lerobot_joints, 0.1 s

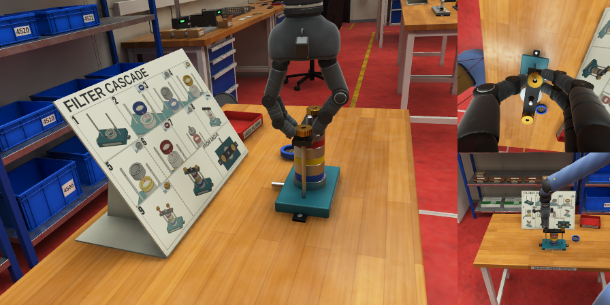R joints 130 6 -145 94 -38 37 -160, 828 -33 1013, 0 0 -100, 91 -41 -1, 25, tips 0 -24 177, 15 23 178, -15 24 178. Torso joints 658. Base. Camera 1040 574 1254, -11 -90 -41, -98 16 -9
{"j1.pos": 130.4, "j2.pos": 5.8, "j3.pos": -145.1, "j4.pos": 94.2, "j5.pos": -37.6, "j6.pos": 36.8, "j7.pos": -159.7, "grip.pos": 16, "thumb_x.pos": 0.0, "thumb_y.pos": -23.6, "thumb_z.pos": 176.9, "index_x.pos": 15.2, "index_y.pos": 23.1, "index_z.pos": 178.3, "middle_x.pos": -15.2, "middle_y.pos": 23.9, "middle_z.pos": 178.4, "t1.pos": 657.9, "forward.pos": 0.0, "left.pos": 0.0, "turn_left.pos": 0.0}

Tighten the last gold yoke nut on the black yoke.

{"j1.pos": 128.8, "j2.pos": 7.3, "j3.pos": -141.8, "j4.pos": 93.7, "j5.pos": -42.6, "j6.pos": 35.8, "j7.pos": -154.7, "grip.pos": 5, "thumb_x.pos": 0.0, "thumb_y.pos": -20.2, "thumb_z.pos": 176.9, "index_x.pos": 15.2, "index_y.pos": 19.5, "index_z.pos": 178.3, "middle_x.pos": -15.2, "middle_y.pos": 23.0, "middle_z.pos": 177.4, "t1.pos": 657.4, "forward.pos": 0.1, "left.pos": 0.0, "turn_left.pos": 0.0}
